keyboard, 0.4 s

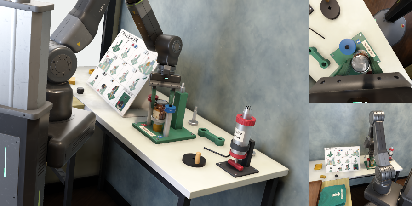R 102 530 1514, 1 99 -15, -100 0 -6, 52. Base. Camera 642, 5 33 94, 99 -14 0

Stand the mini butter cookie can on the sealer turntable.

> f1 z8
